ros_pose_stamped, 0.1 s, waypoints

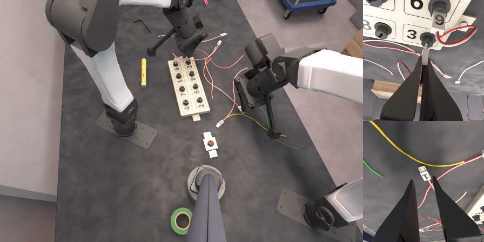R 270 -30 40, 23 25 -94, -74 67 0, 24. L 381 227 58, 30 -38 -87, 78 62 0, 6. Camera -105 25 593, 40 19 -90, 43 -90 0
right_pose: {position: {x: 0.2702, y: -0.0304, z: 0.0401}, orientation: {x: -0.398, y: 0.901, z: 0.070, w: 0.157}}
right_gripper: {position: 0.0237}
left_pose: {position: {x: 0.3810, y: 0.2272, z: 0.0577}, orientation: {x: 0.420, y: 0.872, z: -0.110, w: 0.225}}
left_gripper: {position: 0.0059}

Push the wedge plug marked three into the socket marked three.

right_pose: {position: {x: 0.2703, y: -0.0304, z: 0.0402}, orientation: {x: -0.398, y: 0.901, z: 0.072, w: 0.158}}
left_pose: {position: {x: 0.3844, y: 0.2270, z: 0.0602}, orientation: {x: 0.423, y: 0.880, z: -0.095, w: 0.194}}
left_gripper: {position: 0.0000}
